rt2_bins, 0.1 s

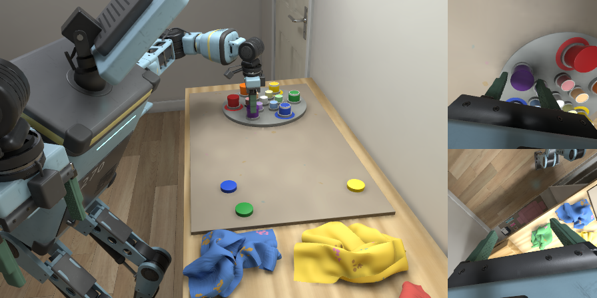R 342 -403 1125, 0 0 -100, 0 100 0, 110. L 358 554 875, 0 0 -100, -34 94 0, 60. Base. Camera 700 -668 1484, -30 79 -53, 95 32 -6

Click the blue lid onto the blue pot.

0 128 128 128 128 128 128 0 129 120 136 128 128 128 117 128 128 128
